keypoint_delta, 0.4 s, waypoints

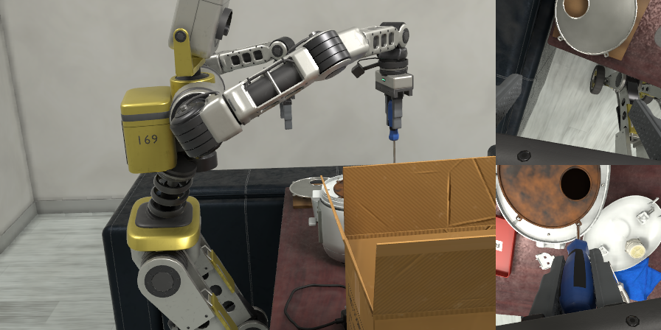R 319 498 1661, 1 100 -2, -23 3 97, 24. L 73 576 2020, 0 100 0, 6 0 -100, 110. Base. Camera 817, -2 33 94, 100 7 0

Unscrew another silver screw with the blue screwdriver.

R497505496511501537495499469 L501500500 B501500500
